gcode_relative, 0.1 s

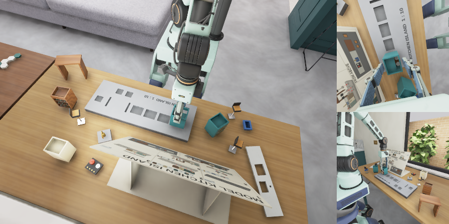R 395 86 114, -1 0 -100, -100 1 1, 64. Base. Camera 760 115 679, -52 -10 -85, -29 96 6

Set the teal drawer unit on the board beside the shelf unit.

G91 G1 X-0.1 Y1.0 Z6.0
